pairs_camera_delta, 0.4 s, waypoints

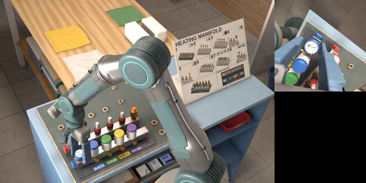R -231 227 1310, -7 78 62, -76 -45 48, 50. Base. Camera 1172, 5 -71 -70

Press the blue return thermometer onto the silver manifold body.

position x=-1 y=-3 z=-3 rotation rx=+6.6 ry=+1.3 rz=-0.8 | base forward=+0 left=+0 turn_left=+0.0
